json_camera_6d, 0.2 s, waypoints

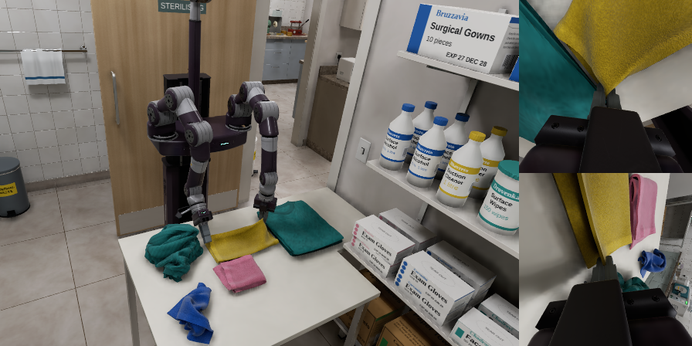R -217 278 1483, 30 93 -21, 43 -33 -84, 4. L 16 215 1614, -10 87 49, -96 -21 16, 7. Base. Camera 1815, 10 -87 -48
{"right": {"position": [-0.217, 0.278, 1.483], "rotation": [0.852, -0.169, 0.496, 0.427, -0.326, -0.844], "gripper": 0.004}, "left": {"position": [0.016, 0.215, 1.614], "rotation": [-0.245, 0.454, -0.857, -0.964, -0.208, 0.165], "gripper": 0.007}, "base": [0.000, 0.000, 0.000]}

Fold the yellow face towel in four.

{"right": {"position": [-0.217, 0.278, 1.483], "rotation": [0.857, -0.169, 0.487, 0.415, -0.336, -0.845], "gripper": 0.000}, "left": {"position": [0.012, 0.214, 1.611], "rotation": [-0.245, 0.452, -0.858, -0.963, -0.213, 0.163], "gripper": 0.006}, "base": [0.000, 0.000, 0.000]}
